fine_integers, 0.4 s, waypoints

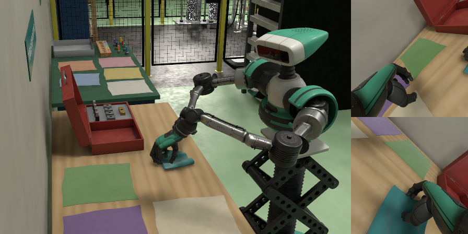R 548 -86 18, -1 -1 -100, 100 7 -1, 44, tips 15 18 124, 24 76 125, 6 76 126, -10 40 66, -22 39 59. L 620 149 157, 0 -1 -100, -96 29 0, 31, tips 15 -24 124, 24 -70 125, 6 -70 125, -10 -40 66, -21 -39 60. Base. Camera 978 1469 951, -26 -87 -41, -96 28 2
54767,-8615,1760,-21391,-22957,164,4376,1451,1754,12403,2379,7617,12506,619,7643,12550,-973,4016,6649,-2164,3933,5901,61983,14854,15653,18743,-25167,106,3115,1495,-2367,12434,2350,-6973,12520,609,-6991,12504,-979,-4049,6617,-2087,-3939,5973,0,0,0

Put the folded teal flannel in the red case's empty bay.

54726,-8588,1467,-21492,-22851,106,3414,1457,2255,12402,2379,7217,12506,619,7132,12450,-977,3996,6608,-2120,3956,5825,61993,14850,15637,18628,-25233,110,3118,1481,-2379,12433,2348,-6979,12518,606,-6997,12500,-983,-4016,6565,-2134,-3943,6018,-12,34,1
